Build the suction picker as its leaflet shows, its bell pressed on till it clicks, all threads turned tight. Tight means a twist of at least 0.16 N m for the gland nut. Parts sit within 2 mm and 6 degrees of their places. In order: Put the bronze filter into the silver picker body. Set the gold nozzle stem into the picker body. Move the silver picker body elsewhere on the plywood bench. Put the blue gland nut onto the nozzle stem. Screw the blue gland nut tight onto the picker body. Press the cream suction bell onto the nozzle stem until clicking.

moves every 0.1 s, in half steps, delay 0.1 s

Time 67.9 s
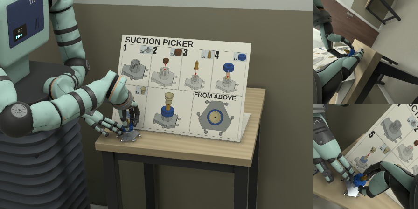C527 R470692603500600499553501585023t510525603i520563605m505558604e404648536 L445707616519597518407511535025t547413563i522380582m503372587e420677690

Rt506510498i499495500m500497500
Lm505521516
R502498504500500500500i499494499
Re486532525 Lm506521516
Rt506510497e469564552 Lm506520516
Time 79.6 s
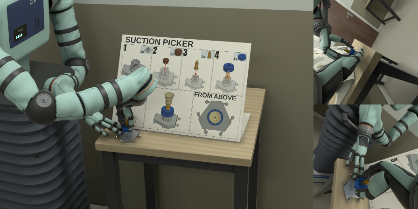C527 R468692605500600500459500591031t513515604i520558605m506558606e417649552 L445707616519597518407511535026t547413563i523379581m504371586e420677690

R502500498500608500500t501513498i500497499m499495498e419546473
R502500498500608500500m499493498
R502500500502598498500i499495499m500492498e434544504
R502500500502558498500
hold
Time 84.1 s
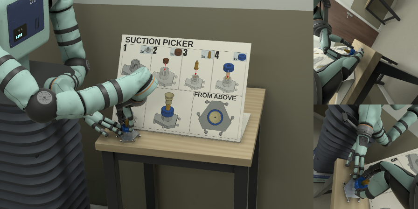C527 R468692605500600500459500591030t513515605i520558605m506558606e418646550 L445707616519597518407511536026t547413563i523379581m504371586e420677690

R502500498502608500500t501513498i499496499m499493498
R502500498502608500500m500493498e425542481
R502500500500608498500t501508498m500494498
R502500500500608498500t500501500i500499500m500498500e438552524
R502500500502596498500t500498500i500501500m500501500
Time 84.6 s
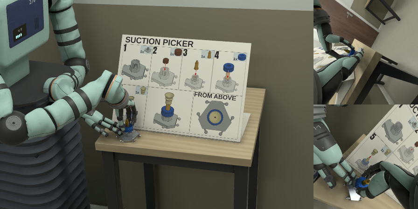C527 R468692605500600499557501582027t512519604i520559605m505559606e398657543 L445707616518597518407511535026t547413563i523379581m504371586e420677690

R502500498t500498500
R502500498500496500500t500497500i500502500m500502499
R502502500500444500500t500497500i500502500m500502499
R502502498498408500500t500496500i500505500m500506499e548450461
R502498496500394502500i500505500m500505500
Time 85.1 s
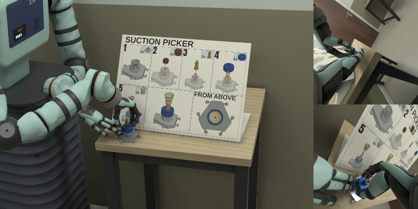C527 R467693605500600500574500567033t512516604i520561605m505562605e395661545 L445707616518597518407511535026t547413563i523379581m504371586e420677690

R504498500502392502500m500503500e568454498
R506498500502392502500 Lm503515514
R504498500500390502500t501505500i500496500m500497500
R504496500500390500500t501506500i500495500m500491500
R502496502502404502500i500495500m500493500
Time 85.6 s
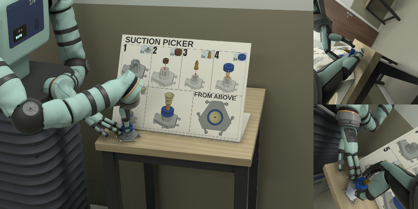C527 R468693604500600500480500598039t512513604i520565605m505566605e413648545 L445707616518597518407511535026t547413563i523379581m504371586e420677690

R502496502500450502500t500504500i500495500m500495500
R502498500500504500500t499499500i500495500m500496500
R500500500500556500500t499503500i500499500m500498500e462526474 Lm503515514
R502500500500592502500t500508499i500499500m500497499
R502500498500606500500t502514497i499497499m500496498 Lm503514513
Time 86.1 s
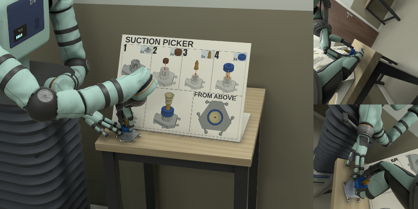C527 R468692605500600500459500591030t512515605i520558605m505558606e418645549 L445707616518597518407511535026t547413563i523379581m504371586e420677690

R500500498500608500500m500495498e424542461
R500500500502608500500t503513497i499494498m500492497
R502500502502598498500m500491498
R502498502502558498500
hold
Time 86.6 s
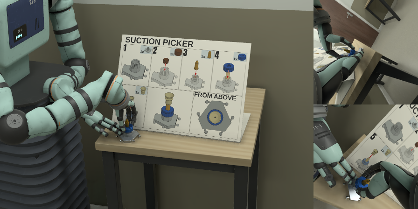C527 R468692605500600500554500584027t512519604i520558605m506559605e400655541 L445707616518597518407511535026t547413563i522379581m504371586e420677690

hold
R500500500500508502500t503511498i500495499m499492497 Lm504514512
R500500500498546502500t501506499i500498500m500496499e475528521
R500500500498578500500t499500500i500501500m501500500
R500498500500552500500t500499500m500501500 Lm503515513
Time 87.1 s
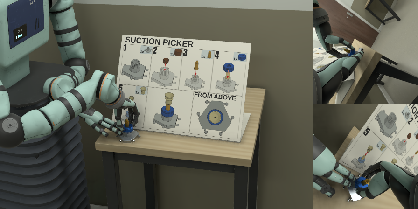C527 R468692605500600500572500569027t512518604i520558605m505559606e396659543 L445707616518597518407511535026t547413563i522379581m504371586e420677690

R500500498500502500500t500498500i500501500m500501500 Lm503515513
R500502498500448500500t501498500i500502500m500501500
R502502498500408500500t500496500i500503500m500502500e544450463
R504500498500394502500i500506500m500506499
R504498498500392502500t500497500i500506500e566454500
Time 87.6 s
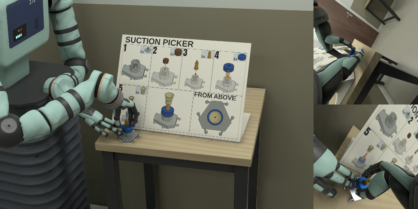C527 R467693605500600500561500580033t512516604i520561605m506563606e398656541 L445707616518597518407511535025t547413563i522379581m504371586e420677690

R504498498500392500500i500503500m500503499
R504498500502392502500t501504500i500497500m500495499
R504496500502392502500t501506500i500492500m500489500
R504496500500400502500i500495500
R504498500500444502500t500504500i500496500m500495500
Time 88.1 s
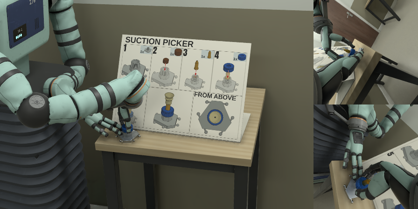C527 R467693604501600501463500593034t512516604i520563605m506563605e417644547 L445707616519597518407511535025t547413563i522379581m504371586e420677690

R504498500500498500500t500499500i500496500m500501500
R502498500498552500500t499504499i500499500m500497499 Li504528520
R500500500500590500500t499509498i500498499m499495498e439536452
R500500498500606500500t500513498i499497499m499492498
R502500498500608500500i499496499m499494498
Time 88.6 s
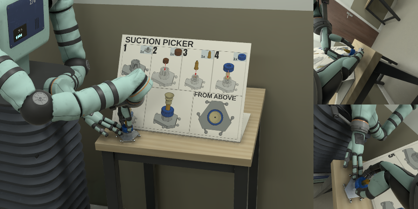C527 R468693605500600500475500597029t512517604i520559605m506559605e415646545 L445707616518597518407511535025t547413563i522379581m504371586e420677690

R502500500502608500500t502511498i499495499m500492498e429538474 Lm503515514
R502500500502608500500t501507498i500496499m500494498
R502500498500608498500t500502500i500499500m500498500e439552516 Lm503515514
R502500498500600498500t500499500i500501500m499500500
R502500498502556498500t500498500i500501500m500501500
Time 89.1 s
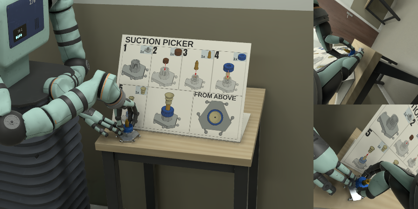C527 R468692605500600500571501571027t512520604i520559605m505560606e398656541 L445707616518597518407511535026t547413563i523379581m504371585e420677690

R502500498500502498500t500498500i500502500m500501500 Li504529520
R502502500498448500500t500497500i500502500m500502499
R502502498498410502500t500495500i500505500m500505499e546446465
R504498498500394502500
R504498498502392502500t501496500e564456504
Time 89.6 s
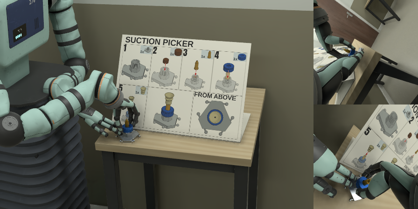C527 R467693604500600499561501579034t512516604i520562605m505564605e399654539 L445707616518597518407511535026t547413563i522379581m504371585e420677690

R504498500502392502500m500501500
R504496502502392502500t501504500i500498500m500497500 Lm503515513
R504498500502390502500t500505500i500495500m500491500
R504498500500400502500m500490500
R504496502500446500500t500504500i500496500m500495500
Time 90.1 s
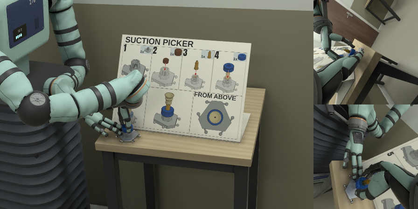C527 R467693604500600500462500593035t513516604i520564605m505564605e418643546 L445707616518597518407511535026t547413563i522379581m504371586e420677690

R502498502500498500500t500499500i500496500
R500500500500552500500i500496500
R500500498500590502500t500501500i500501500m500498500
R500500498500604502500t501507499i499499500m500496499e429534448
R502498498500608500500t501512498i499497499m500494498
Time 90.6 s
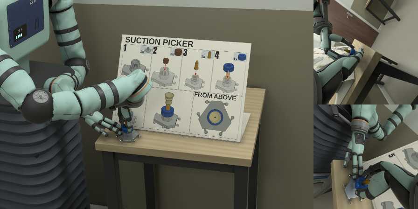C527 R467693604500600500475500597031t513516604i520558605m505560606e416644544 L445707616519597518407511536025t547413563i522379581m504371586e420677690

R502500498500610498500t501512498m500493498e432534468
R502500500500608498500t500507499m500494498
R502498500502608498500t500501500i500499500m500498500e443550513
R502498500502600498500t500498500i500501500m499500500
R502498498502556498500t500497500i500502500m500501500
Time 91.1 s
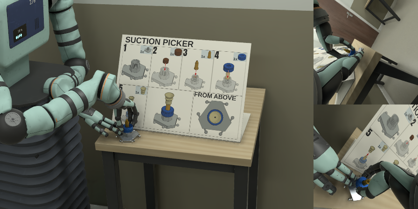C527 R467693605500600500571501571027t513519604i520559605m506561606e399654539 L445707616518597518407511536026t547413563i522379581m504371585e420677690

R502500498500502498500t500496500i500502500m500501499
R502502500498448500500t500496500i500503500m500502499 Li504528520
R502502498498410502500t500496500i500504500m500504499e544446469
R504498498500396502500m500503500
R504498500502392502500i500503500m500503500e562456506
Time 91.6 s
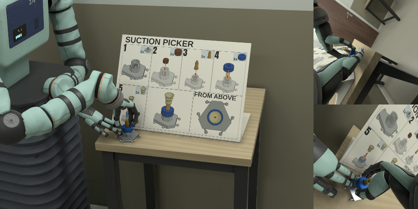C527 R467693604500600499561501579036t513515604i520563605m505564605e400652537 L445707616518597518407511536026t547413563i522379581m504371585e420677690

R504498500502390502500m500501500
R504496500502390502500t500503500i500498500m500497500
R504496500502392502500t500505500i500496500m500495500
R504498502500400502500m500495500
R504498502500444500500t500504500i500496500m500495500
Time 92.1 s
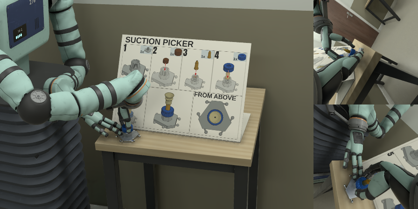C527 R467693604500600500463500593035t513515604i520563605m505564605e419641545 L445707616518597518407511535026t547413563i522379581m504371585e420677690

R502498502500500500500t500499500i500496500m500495500 Lm502515514
R500498500498552502500i500496500m500495500
R500500498498590502500t500501500i500501500m500499500
R500500498500606500500t501507499i500499500m500498499e429534444
R502500498502608498500t501511498i499497499m500495497
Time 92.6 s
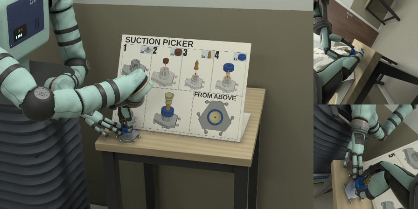C527 R468693605500600499476501597030t512516604i520559605m506559606e417642543 L445707616518597518407511536026t547413563i522379581m503371585e420677690

R502500498502608498500t501512498i499495499m499493497e434530466 Lm503515513
R502498500502600500500
R502498500502562498500i499495499m499491498
R504498500502522498500t501510498 Li504529520m503515514
hold
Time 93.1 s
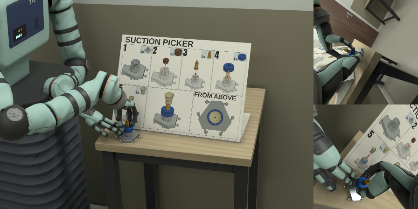C527 R467693604500600500559500580027t513520604i520559605m505560605e402649536 L445707616518597518407511536026t547413563i522379581m504371585e420677690

hold
hold
Re496506504 Lm503515513
R502500500e483532523
Re469558546
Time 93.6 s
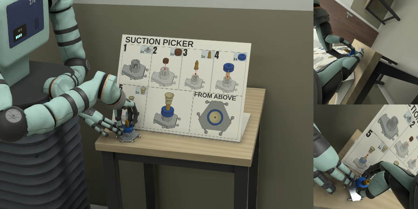C527 R468692605500600501561499579027t513519604i520558605m505559606e401650536 L445707616518597518407511536026t547413563i522379581m504371585e420677690

Re464568564 Lm503515513
R502500500498500500500e463566576
Re467560584
R502502498t499511498i500495499e471552590
Re482532567
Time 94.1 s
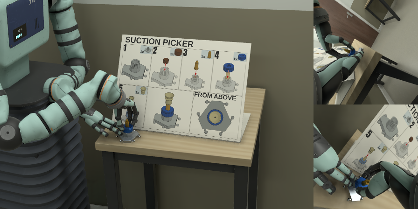C527 R468692605500600501561499580026t513520604i519558605m505559606e393666554 L445707616518597518407511535026t547413563i522379581m504371585e420677690

Lm502516514
hold
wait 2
R502500500
hold
Li505529520
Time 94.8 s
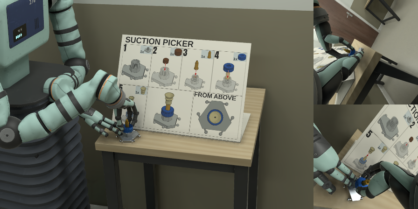C527 R467692605501600500561500579025t513520604i520557605m505559606e390670562 L445707616518597518407511536026t547413563i522379581m504371585e420677690

hold
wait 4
R502502498500546502500t499510498e478508501
R502504498500584502500t499504499i500498500m500497499e466512502
R502506496500554498500t501500500i500501500m500499500e480506495
R502508496500500498500t501498500m500501500 Li504529520
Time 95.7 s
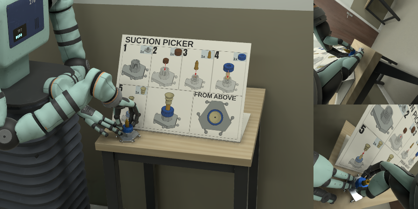C527 R467692605500600500583500556025t512520604i520557605m505560606e387672563 L445707616518597518407511536026t547413563i523379581m504371585e420677690

R502508498500448500500t501498500i500502500m500501500
R502506498500410502500t500497500i500502500m500502500e551460445
R504500496500394502500t500496500i500504500m500503500
R504498498502392502500t500495500i499506500m500506499e578448475
R504498500502392502500m500504499
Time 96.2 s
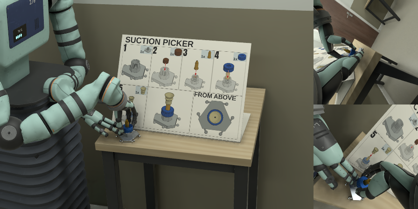C527 R467694604501600499543501590032t513517604i521561605m505563606e396664552 L445707616518597518407511536026t547413563i523379581m504371585e420677690

R504496502502390500500t500504500i500497500m501495499
R504496500502390500500t500506500i500496500e584448531
R504496500500400502500m501493500 Lm502515514
R502500498498446502500t499500500m500495500
R502500500500500500500t499499500i501496500m500496500
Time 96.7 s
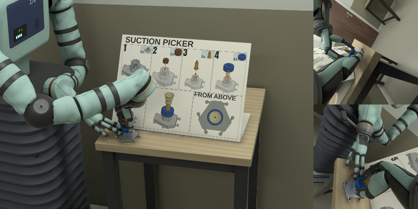C527 R468693604500600500446500584032t514516605i519562605m506560605e418650556 L445707616519597518407511536026t547413563i523379581m504371586e420677690

R500500500500552500500i500496500m499500500
R502500498500590500500i500496500m500501500
R502500498500604500500t500505499i499500500m500498499e419552473
R502500498500608500500t501510498i499499499m500494498
R502500498502608500500t501513498i499497499m500492498e418550497
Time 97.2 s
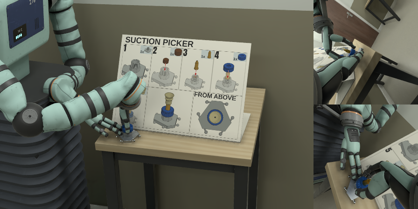C527 R467694605500600499496501600030t513516604i520558605m505560605e407657552 L445707616518597518407511536026t547413563i522379581m503371586e420677690

R502500500502608498500
R502498500500608498500t500506499i500499500m500496499e431548540
R502498498500600500500t500498500i500504500m499501499 Lm503515514
R502498498500556500500t500493500i500507500m499505499
R502498500500500498500t500492500m499505499 Lm502515513
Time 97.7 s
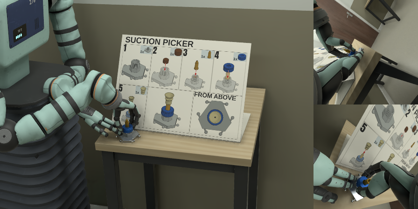C527 R467693604500600500583500556028t513520604i520560605m506561606e388670558 L445707616518597518407511536026t547413563i523379581m504371585e420677690

R504502500500446500500m500505500 Lm502514513
R504502498498408502500t500497500m500502500e553458449
R504500498500394500500 Lm502515513
R504498500502392500500e573452478
R504498500500392502500
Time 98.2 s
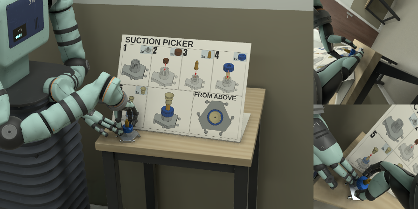C527 R467694604501600499543500590041t513512604i520566605m505567605e396663551 L445707616518597518407511535026t547413563i522379581m504371585e420677690

R504498500500390502500t500504500i500498500m500498500
R502498500502390502500t500506500i500492500m500492500e582448533
R502496500502400502500i500493500m500490500
R502500498500446502500t500504500i501490500m500496500
R500502498498500502500t500499500i502496500m500496500
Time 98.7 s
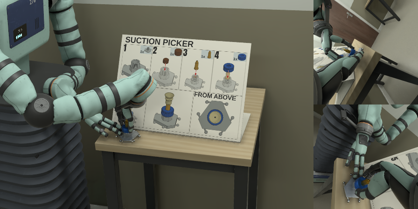C527 R468693605500600501447500585033t513515604i518562605m505561605e418649555 L445707616519597518407511536026t547413563i522379581m504371586e420677690

R500500498498552500500t499500500i501501500m501500500
R500500498500590500500t500505499i500500499m500497499
R502500500500604500500t501510498i499497499m500495498e420552471
R502500500500608500500t501512498i499495499m500494498
R502500500502608498500m500493498e418550495
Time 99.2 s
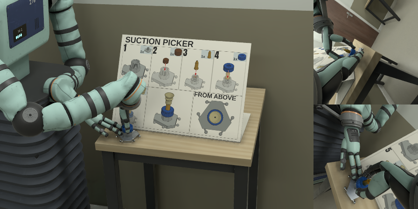C527 R467694604500600499496501600028t512518604i520558605m505559605e407656550 L445707616518597518407511536026t547413563i522379581m504371586e420677690

R502498498502608498500t501508499i500497500m500494499
R502498500500608500500t500502500i500499500m500498500e432548536
R502498500500600500500t500498500i500500499m499500500 Lm502515514
R502498498500556498500t500498500i500501500m499501500
R502498498500502498500t500497500i500502500m500501499
